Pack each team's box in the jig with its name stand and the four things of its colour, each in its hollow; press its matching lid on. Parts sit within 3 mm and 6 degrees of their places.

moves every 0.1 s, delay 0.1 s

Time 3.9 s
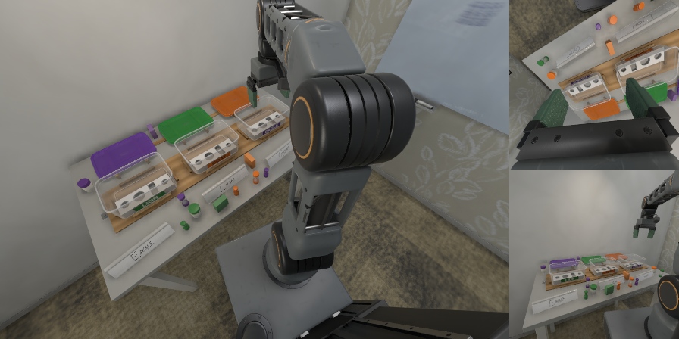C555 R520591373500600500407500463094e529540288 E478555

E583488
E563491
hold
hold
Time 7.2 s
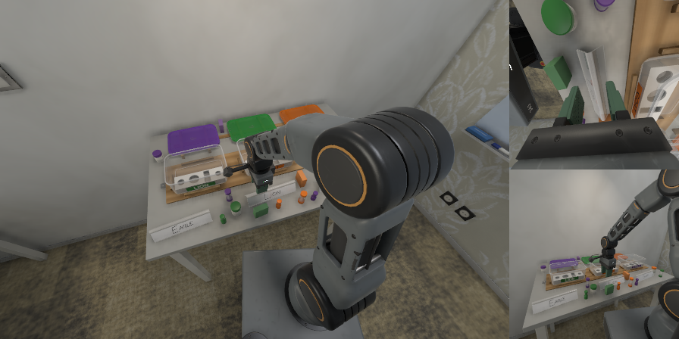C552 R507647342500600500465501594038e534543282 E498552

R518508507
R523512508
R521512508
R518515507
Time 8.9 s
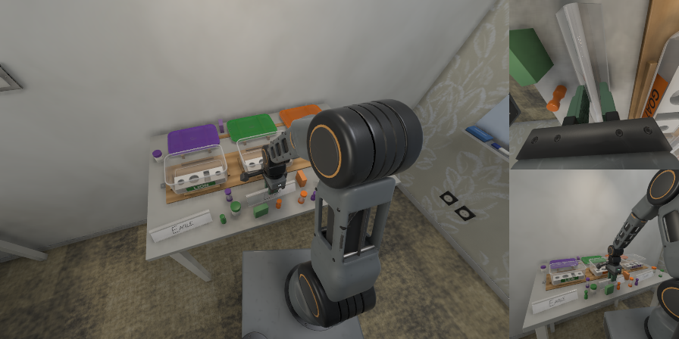C552 R519660346500600500465500594020e535546292 E498552

hold
R500502500
hold
R500502500499500500496
R500502500499500500508
hold
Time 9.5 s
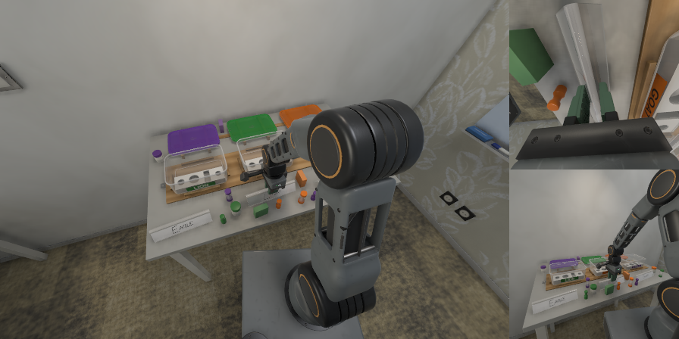C552 R519660346500600500465500594019e535546292 E498552

R500495500500500500506
R500482500
R498465501500500501506
R494453502
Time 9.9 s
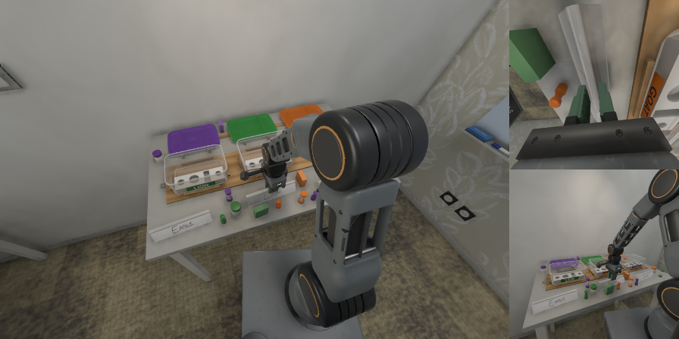C552 R519655346500600500465500594017e536544287 E498552

R486453505500500500500
R487470505500500499497
hold
R499500501499500500497
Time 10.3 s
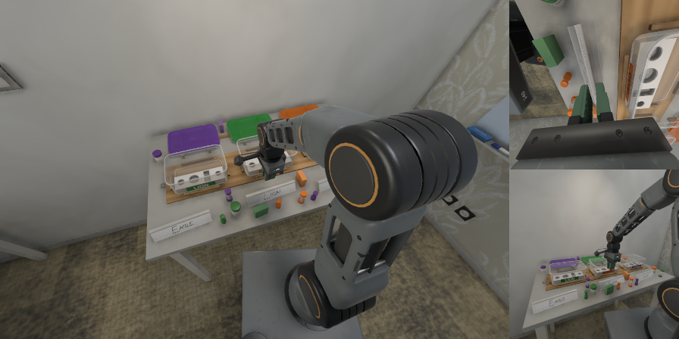C552 R515640348500600500465500594010e537542281 E498552

hold
R500500500500500500497
hold
hold
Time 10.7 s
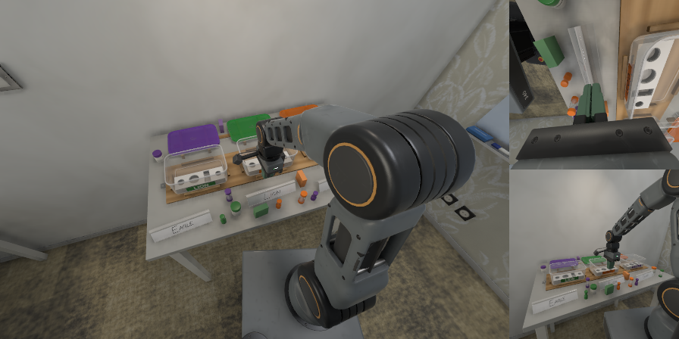C552 R515640348500600500465500594000e537542281 E498552

R496504497
R490511493500500500540
R483518489500500500540
R478522485500500500540
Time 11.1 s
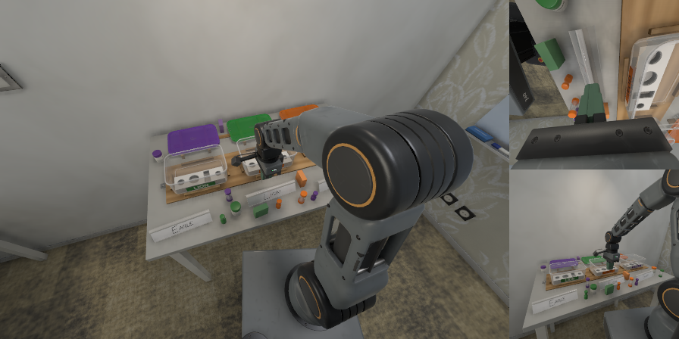C552 R512643346500600500465500594000e536543282 E498552

R479521486500500500540
R484517489500500500540
R490510494500500501540
R496503497500500501540
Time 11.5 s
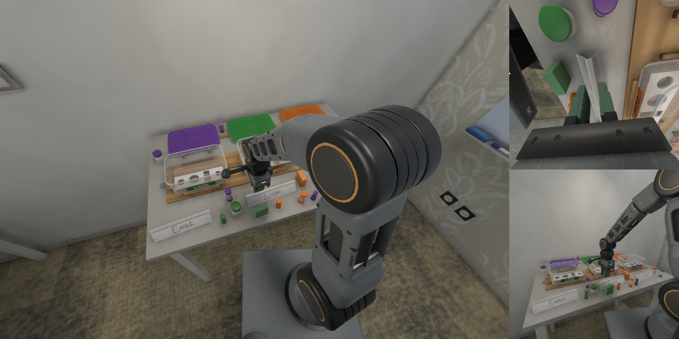C552 R504650341501600500465500594027e532544284 E498552

R499500499500500500534
hold
hold
hold
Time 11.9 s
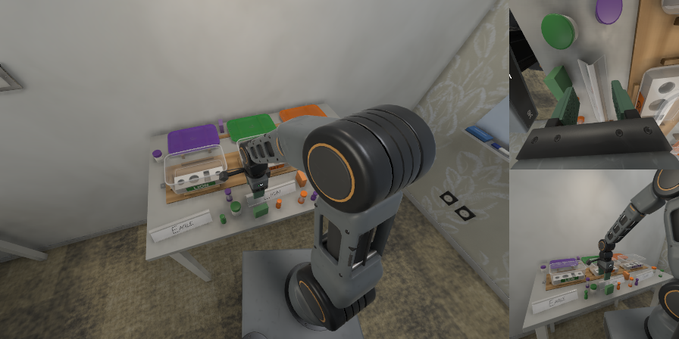C552 R504651341500600500465500594063e532544284 E498552

R501510500
R500520500
R500528500
R500529500
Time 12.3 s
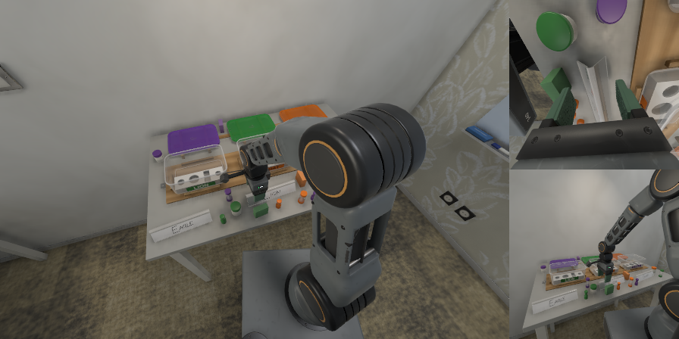C552 R504656341500600500465500594065e530546289 E498552

R500526499
R500520500
R500513500
R500509500
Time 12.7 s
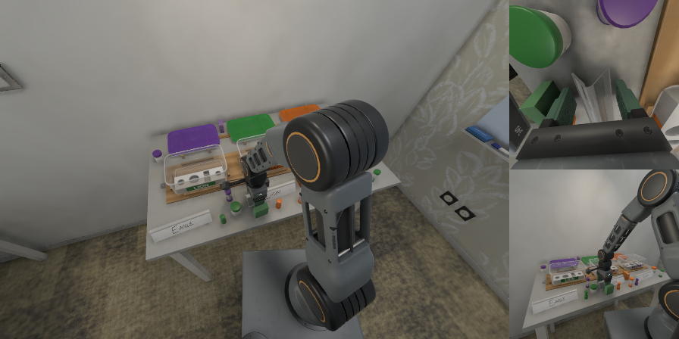C552 R504666341500600500465500594065e527549295 E498552

hold
hold
R500502500500500500485
hold
hold
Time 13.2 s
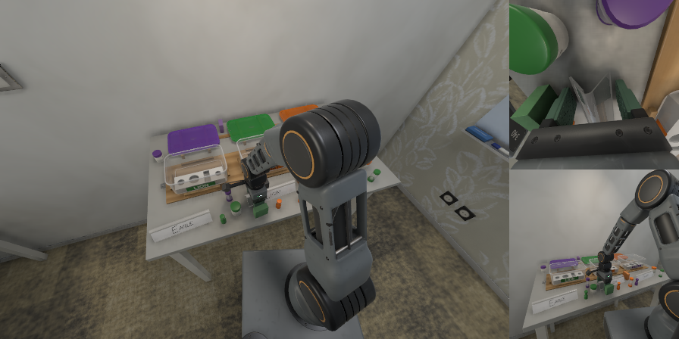C552 R504667341500600500465500594065e526549296 E498552

hold
R500502500
hold
R500502500500500500495
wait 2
R500489500
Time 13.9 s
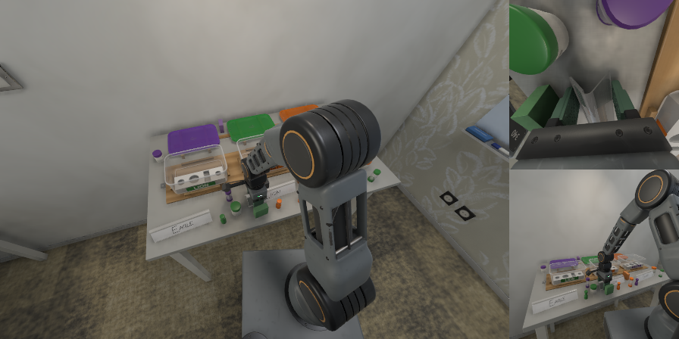C552 R504667341500600500465500594053e526549296 E498552

R500475500
R497460501
R492453503500500501500
R482453507500501502500
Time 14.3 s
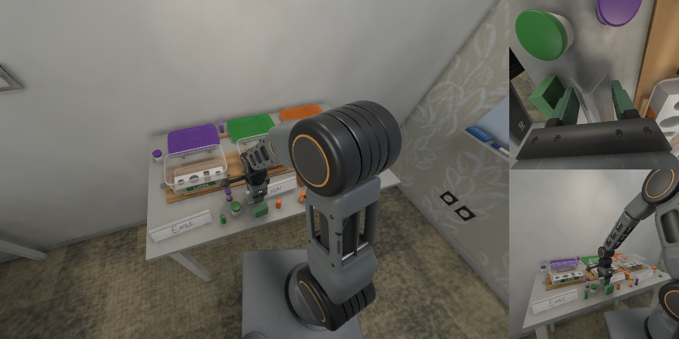C552 R503656341500600500465500594053e531544286 E498552

R472458510500501502500
R461469514500501503500
R454479517500501504500
R451485518500501504500
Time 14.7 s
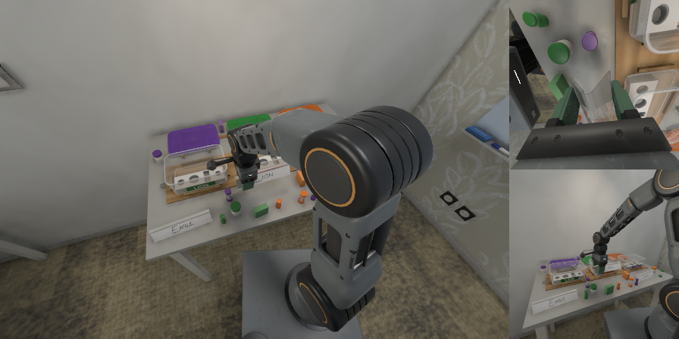C552 R490640346496600500466498594053e529545286 E498552

R450488519500501504500
R450489518500501505500
R450489519500501505500
R451489519501501505500
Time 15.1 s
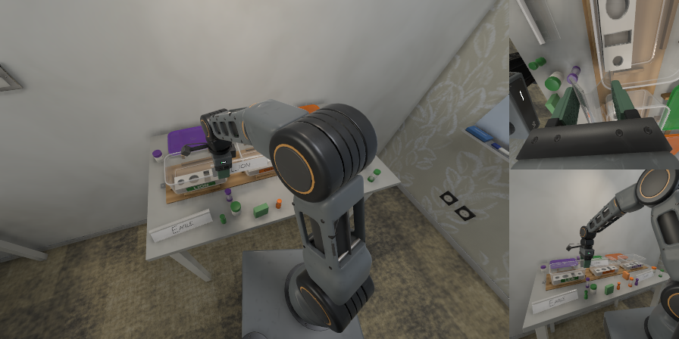C552 R469635353490600500468497595053e519550293 E498552

R450489518501501505500
R451489518501501505500
R450490519500501504500
R450496519500501504500
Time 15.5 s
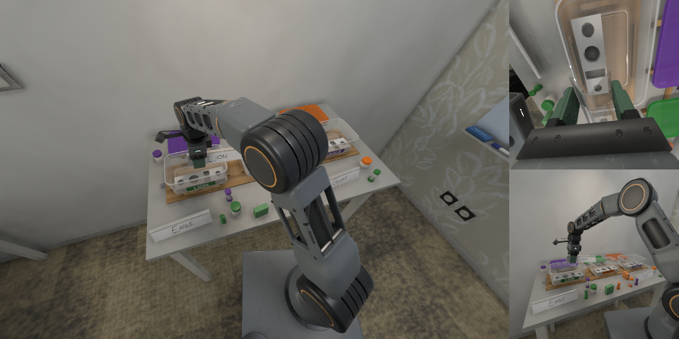C552 R449630361484599501469494595053e509559300 E498552

R452506518501501505500
R463522514501501504500
R474536510501501503500
R487538506
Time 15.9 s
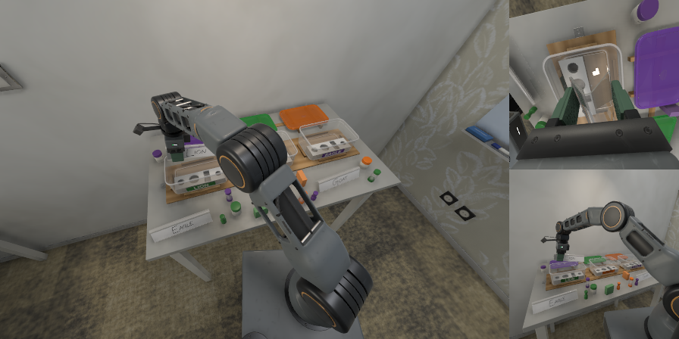C552 R431635367479598501471493595053e499572307 E498552

R495530502
R500516500
R501507500
hold
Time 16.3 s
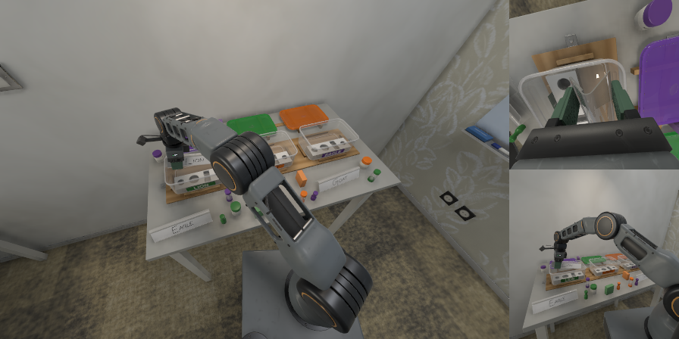C552 R428646368478598502471492595053e497575309 E498552

hold
R501508501
R501516501
R500520501
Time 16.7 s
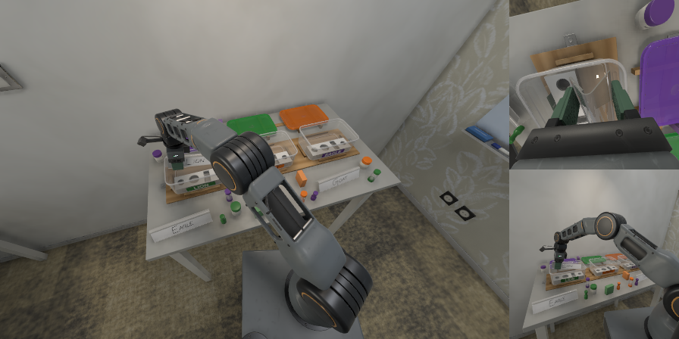C552 R429648369478598502471492595053e496576309 E498552

R500517501
R501514500
R501511500
R500507500
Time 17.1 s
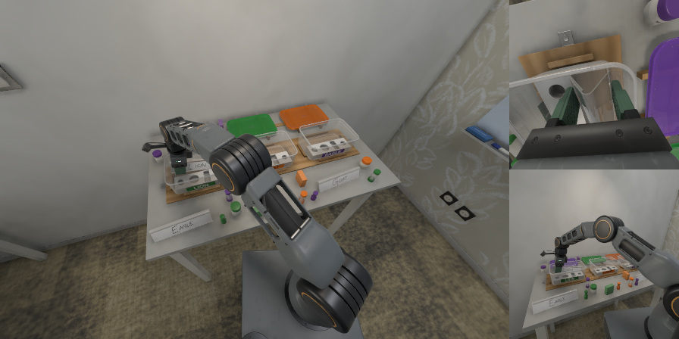C552 R429655369478598502471492595053e496578310 E498552

R500503500500500500510
R500500500500500500504
hold
hold
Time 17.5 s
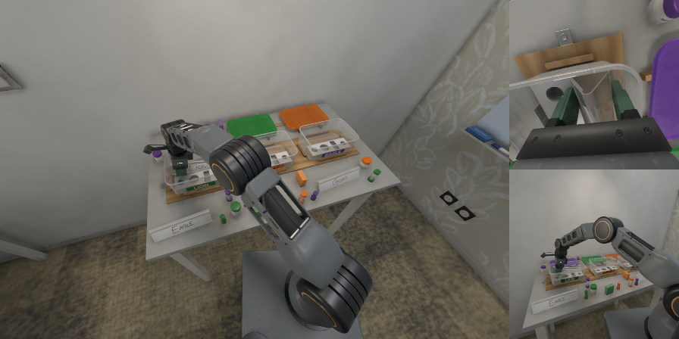C552 R429656369478598502471492595059e495579310 E498552

hold
hold
hold
hold
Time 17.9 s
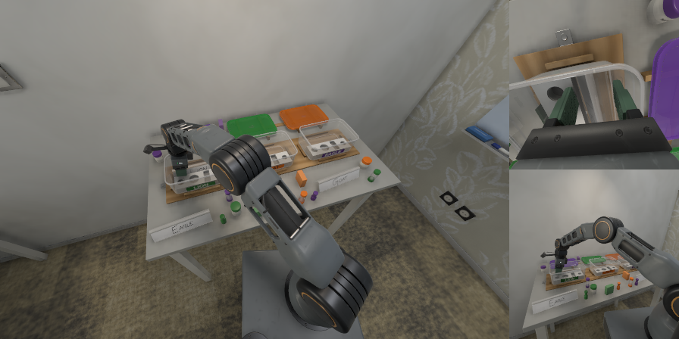C552 R429656369478598502471492595057e495579310 E498552

hold
R501501501500500497466
R502502501499500493500
R503503502499500489500
R504502503499500488500
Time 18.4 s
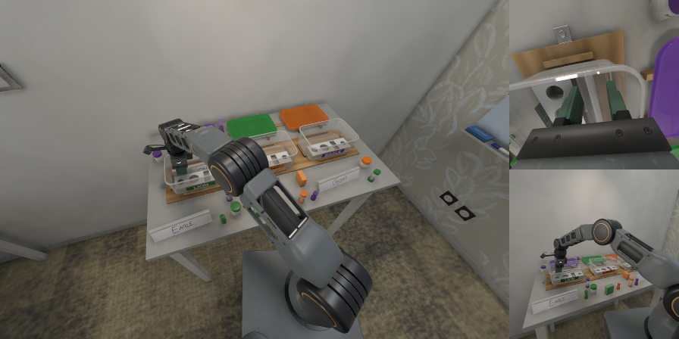C552 R429657369487599501471495595030e493582311 E498552

R504502503499500489500
R504502503499500490500
hold
hold
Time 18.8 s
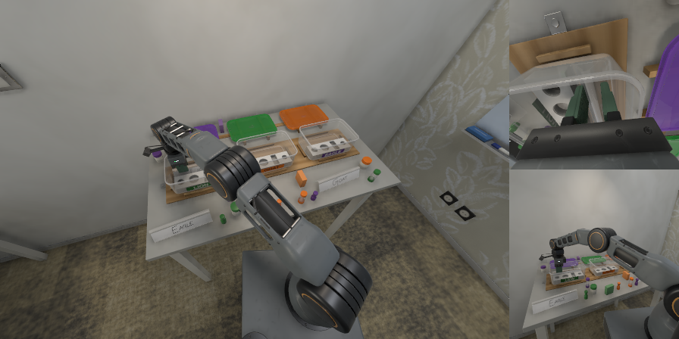C552 R431657370500600500470500596023e490590313 E498552

hold
R500501500500500500493
hold
hold
hold
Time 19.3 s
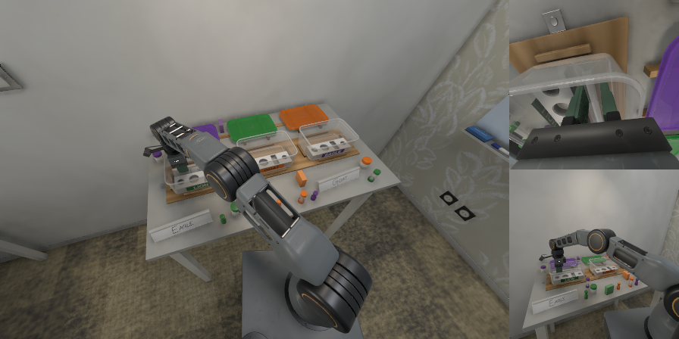C552 R431658370500600500470500596020e490590313 E498552

hold
R500500500500500500497
R500500500500500500497
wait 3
R499500499
hold
R499501499500500500508
R500501500
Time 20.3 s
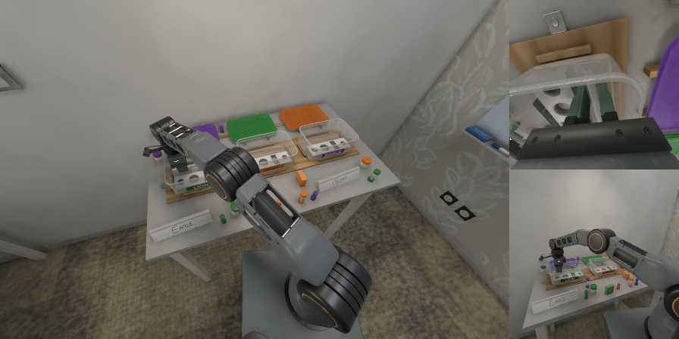C552 R430657370500600500470500596018e490589313 E498552

hold
hold
hold
hold
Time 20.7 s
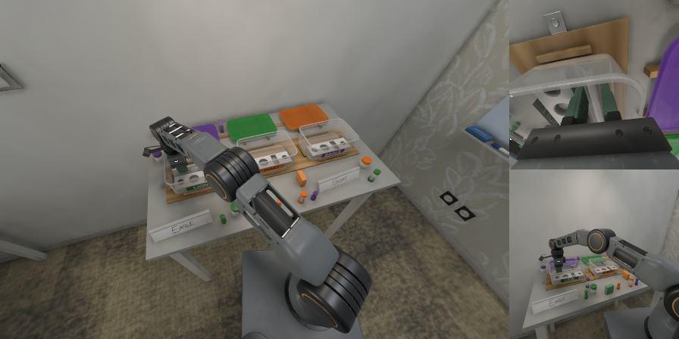C552 R431658370500600500470500596026e490590312 E498552

hold
hold
R500487498
R500475494
R498465482500499500500
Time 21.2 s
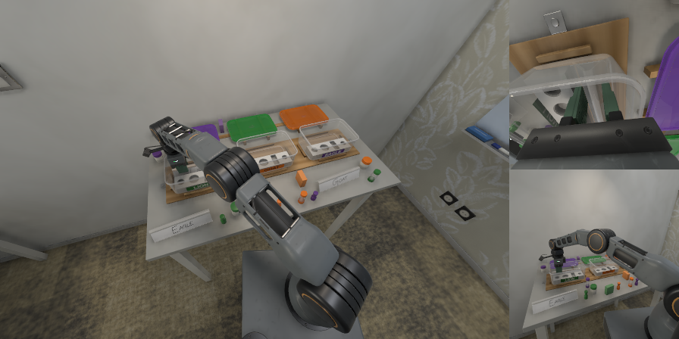C552 R431654370500600500470500596026e491587311 E498552

R497466470500499500540
R496474458500498500540
R496485451500498500540
R495493448500498500540
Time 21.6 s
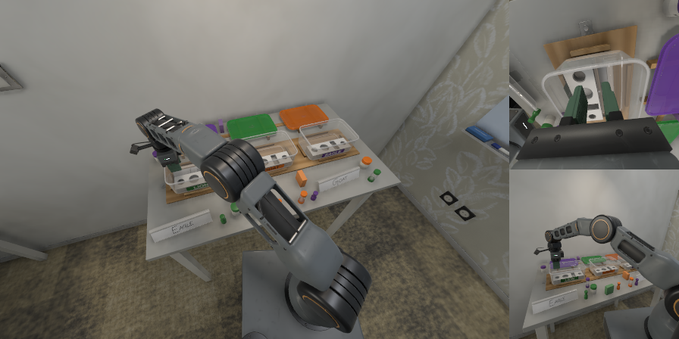C552 R429643356500600500468500595026e493572302 E498552

R495496447500498500540
R496498447499498500532
R496498447499498500500
R495499449
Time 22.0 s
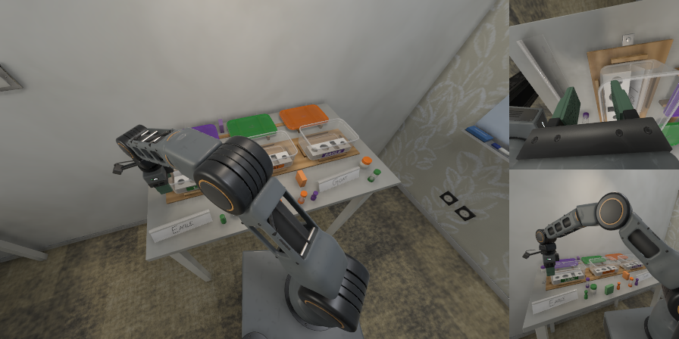C552 R427641334500600500466500594061e496562290 E498552

R495501450500498499500
R496510454
R497518460499498500500
R498524473
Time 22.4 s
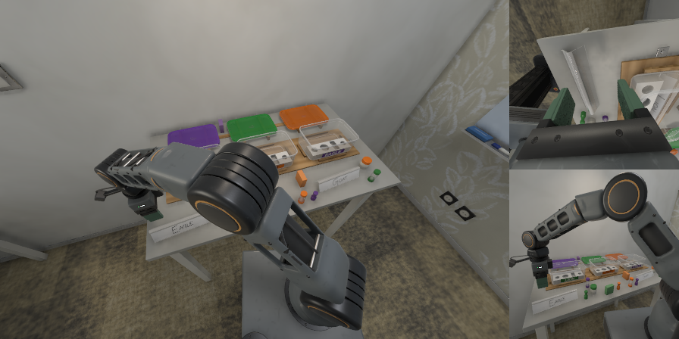C552 R425643314501600500464500593070e496559282 E498552

R498523486
R499515496500500500500
R500506499
hold
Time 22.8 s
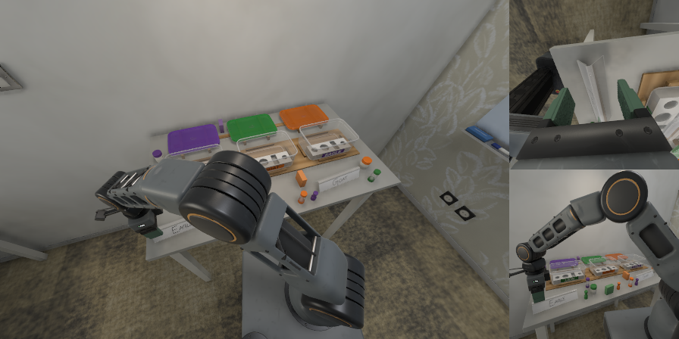C552 R425651308500600500463500593070e494560281 E498552

hold
R500509500
R501519500
R501528500
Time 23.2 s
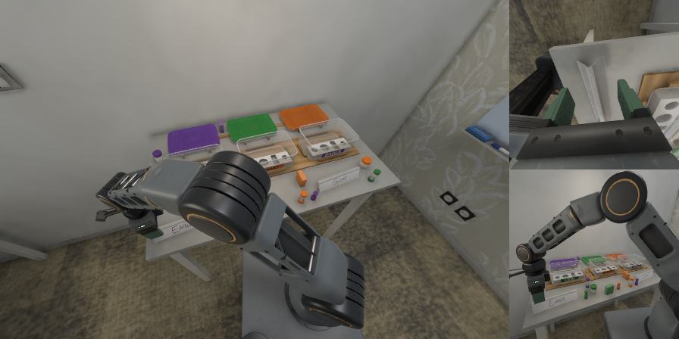C552 R425654308500600500463500593070e493562282 E498552

R501530500
R501526500
R500520500
R500513500
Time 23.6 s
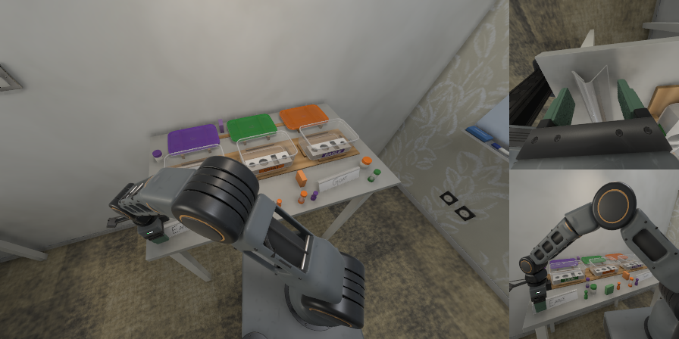C552 R425665308500600500463500593070e489566283 E498552

R500509500
hold
hold
R500502499500500500480
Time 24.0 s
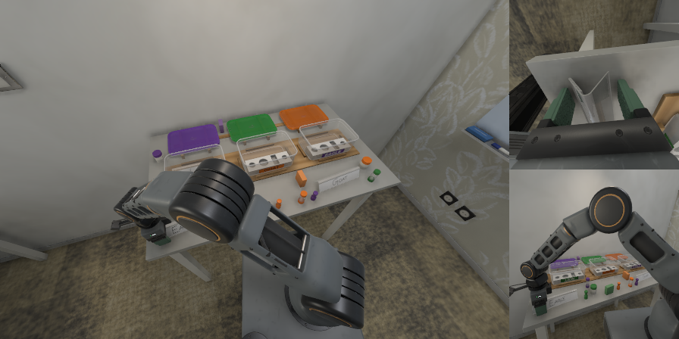C552 R425668308500600500463500593070e488567283 E498552

hold
hold
hold
hold
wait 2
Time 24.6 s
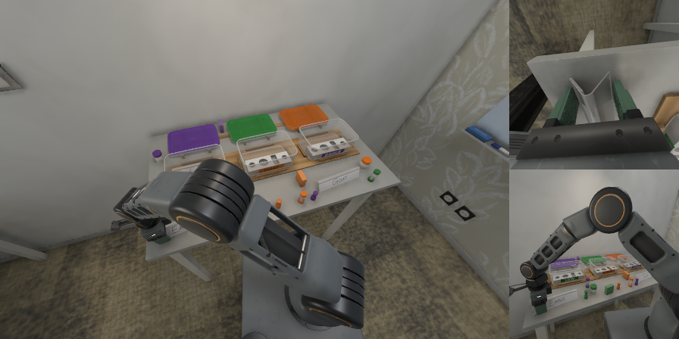C552 R425668308500600500463500593054e488567283 E498552

hold
R500502501500500500495
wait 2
R500488501
R501472501
R505455503
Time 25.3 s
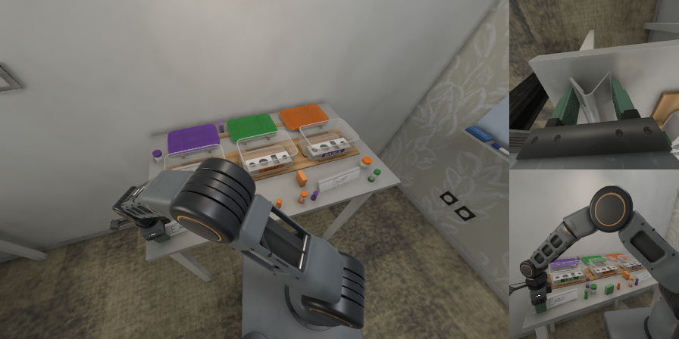C552 R425662308500600500463500593053e490564283 E498552

R511450507
R521454516500500501500
R531464523
R540478529500501501500
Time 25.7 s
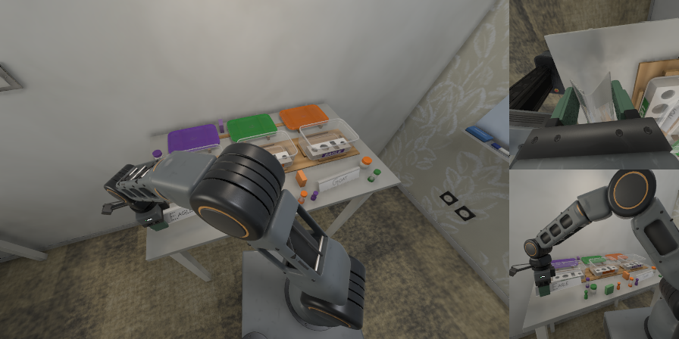C552 R433644314498600500463499593053e502555282 E498552

R544489532500501501500
R546495534500501502500
R546496534
R546496533500501501500
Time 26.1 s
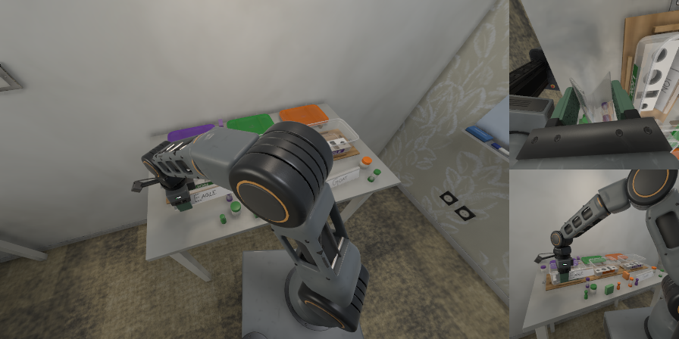C552 R451641328496600500464499593053e513549284 E498552

R546496534500501502500
R546496534
R546496534501501501500
R545496533501501501500
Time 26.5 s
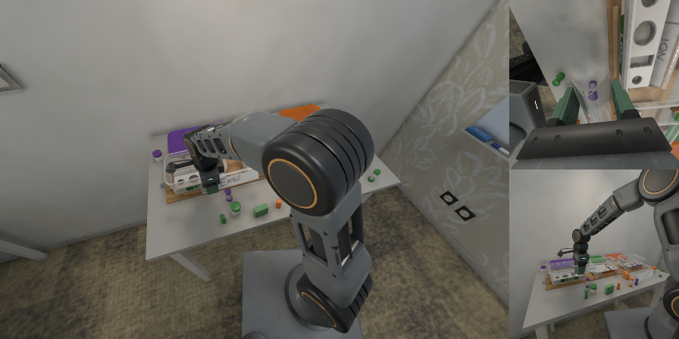C552 R471639342493600500465498594053e523546286 E498552

R546496534500501502500
R546496534500501502500
R546496534
R546496534501500501500
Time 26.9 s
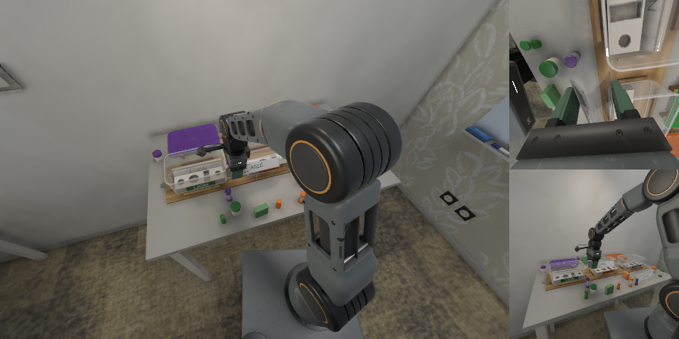C552 R490637356490599500466497594053e529546290 E498552

R546496534501501502500
R546496534
R545496534500501501500
R545497534500501502500
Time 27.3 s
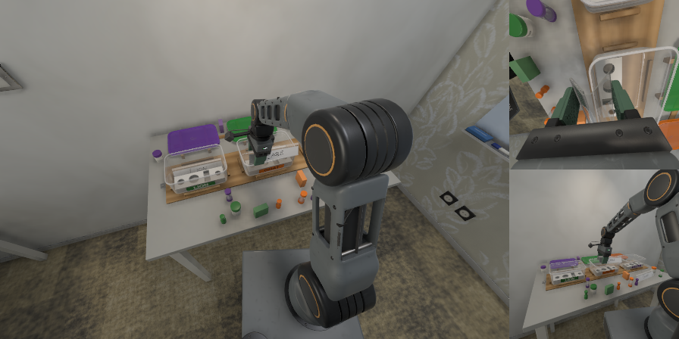C552 R509636370487599500467495594053e535548296 E498552

R546497534
R546496534501501501500
R546496534501501501500
R546496534500501502500
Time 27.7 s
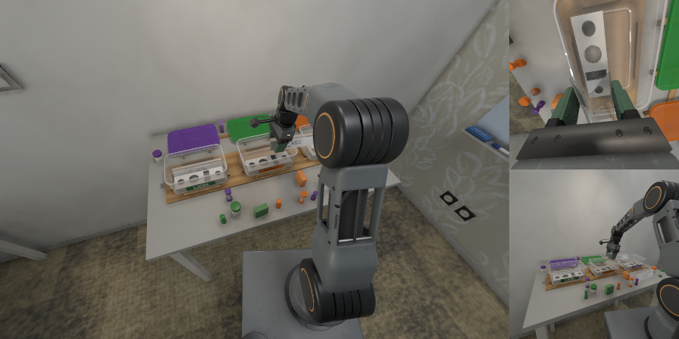C552 R528634384484599501469494595053e541552305 E498552

R546496534500501502500
R545496534500501502500
R545497533501501502500
R546499533
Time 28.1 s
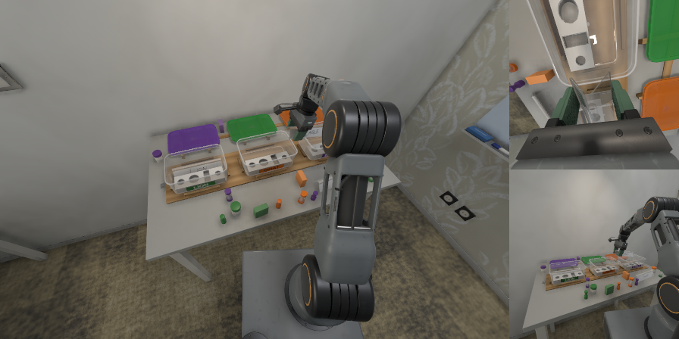C552 R547633398481598501470493595053e548561316 E498552

R545502533501501501500
R541514530500501501500
R534527525500501501500
R522533516
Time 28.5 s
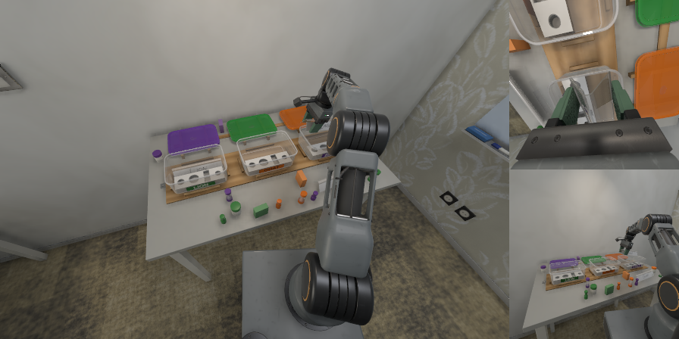C552 R564638410479598501471493596053e557576327 E498552

R510529508
R501517503501500500500
R499506501
hold
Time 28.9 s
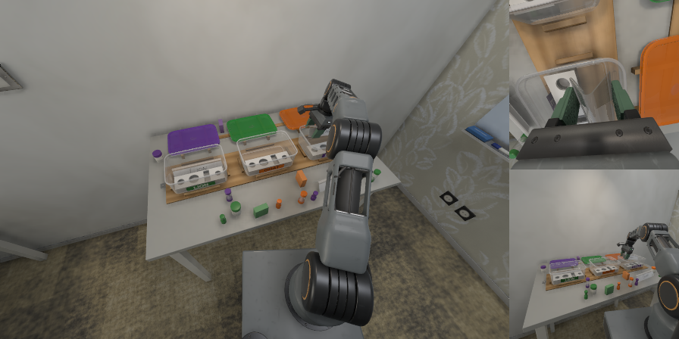C552 R567646412478598502472492596053e559581330 E498552

hold
R500508500
R500516500
R500519500
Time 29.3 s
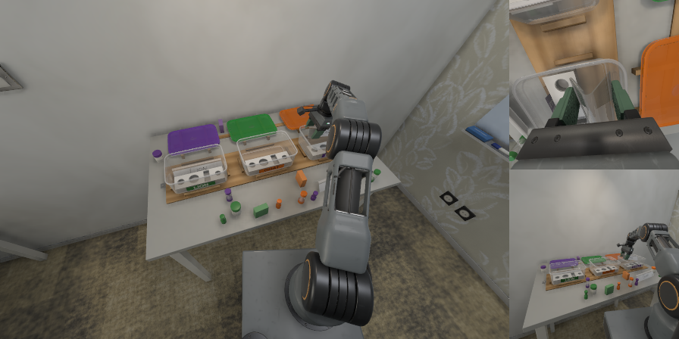C552 R567650412478598502472492596053e559582330 E498552

R499516500
R499514500
R500512500
hold
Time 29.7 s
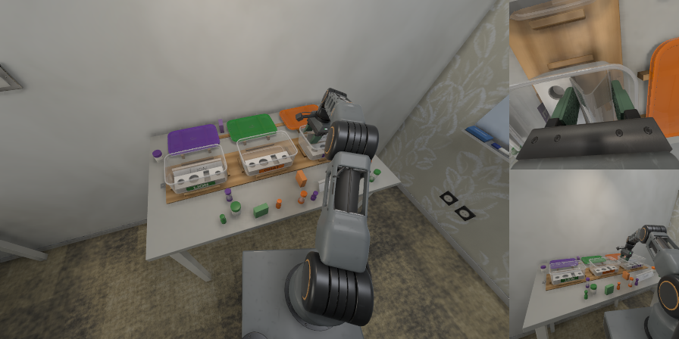C552 R567656412478598502472492596053e559584331 E498552

R500502500500500500510
R500500500500500500504
hold
hold
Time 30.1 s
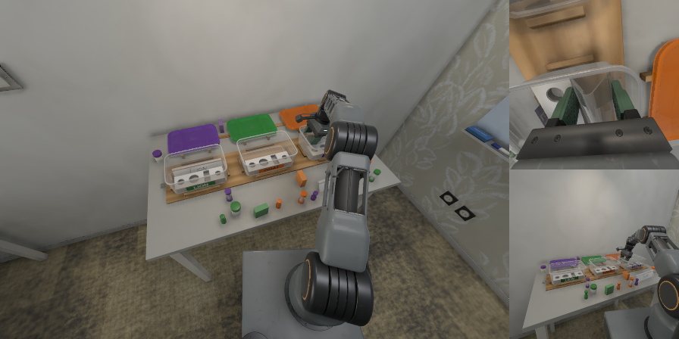C552 R567656412479598502472492596060e559584332 E498552

hold
hold
hold
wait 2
R501501501500500497466
